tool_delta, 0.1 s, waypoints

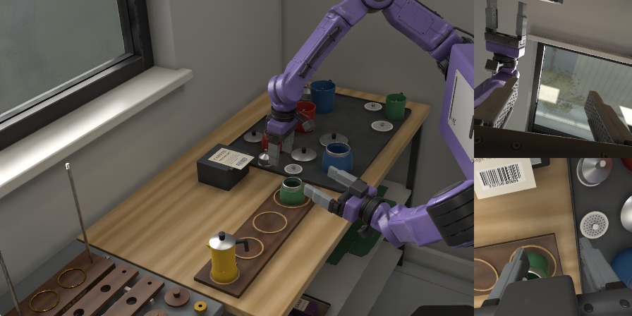R 84 835 1367, -7 100 4, 53 0 85, 69. L 166 760 1111, -73 -14 66, -67 0 -74, 88. Camera 940, -2 52 85, 100 5 0

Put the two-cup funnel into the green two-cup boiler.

R565561506500497500460 L501499499500500500500
